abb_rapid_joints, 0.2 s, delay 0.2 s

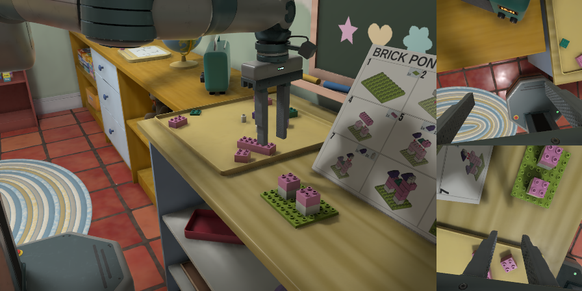R joints 82 70 -89 96 -94 83 -74, 564 -513 92, 0 -1 -100, -98 -19 0, 43. L joints 107 42 -85 120 -71 98 -101, 489 183 317, 0 0 -100, 0 -100 0, 128. Torso joints 664. Base. Camera 133 -1222 442, 36 84 -41, 91 -41 -5
T_ROB_R: MoveAbsJ [81.6,69.9,-89.1,96.2,-94.1,83.3,-74.5], vmax, fine, tool0;
T_ROB_R: g_MoveTo 43.3;
T_ROB_L: MoveAbsJ [106.8,42.4,-84.8,119.8,-70.9,98.0,-100.8], vmax, fine, tool0;
T_ROB_L: g_MoveTo 128.0;
Set_torso [664.4];
Set_base [0.0,0.0,0.0];

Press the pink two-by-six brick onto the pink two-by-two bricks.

T_ROB_R: MoveAbsJ [81.0,60.9,-90.2,99.9,-95.7,82.6,-73.4], vmax, fine, tool0;
T_ROB_L: MoveAbsJ [106.9,42.4,-84.7,119.8,-70.8,98.0,-100.7], vmax, fine, tool0;
Set_torso [663.4];
